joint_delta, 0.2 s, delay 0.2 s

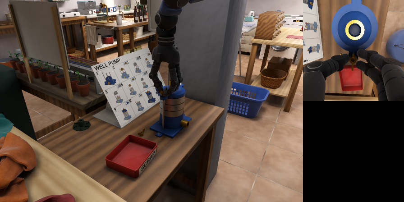R joints 16 132 -26 113 -67 33 -24, 430 -740 204, 0 0 -100, -63 78 0, 15, tips 0 -21 177, 15 17 177, -15 17 178. Torso joints 464. Base. Camera 682 -1 554, -23 -86 -46, -97 26 -1

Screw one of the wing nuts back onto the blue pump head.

R554516474559499497522525t500489499i500513500m500514500 B500500501
